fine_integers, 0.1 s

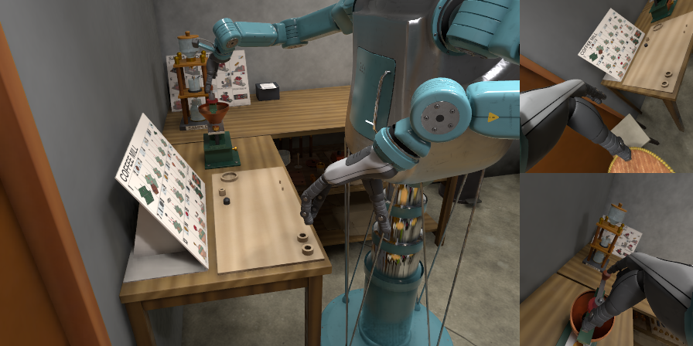R 491 -477 287, 33 -11 -94, -10 -99 8, 69, tips 15 -10 124, 18 105 124, 6 44 79. L 309 350 241, 0 0 -100, -86 50 0, 96, tips 15 12 123, 21 -106 124, 4 -106 125. Base. Camera 509 822 588, -12 -88 -46, -99 16 -5
49112,-47659,28723,29956,-1304,5169,6921,1528,-981,12380,1760,10465,12426,572,4416,7866,30898,34995,24144,-15640,27202,5,9600,1513,1196,12310,2121,-10565,12425,412,-10619,12530,0,0,0

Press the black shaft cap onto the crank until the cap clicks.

49112,-47661,28721,29956,-1304,5169,7135,1503,-1222,12328,1505,10535,12381,589,4405,7423,30899,34996,24144,-15641,27202,5,9600,1513,1196,12310,2121,-10564,12425,412,-10618,12530,0,1,0
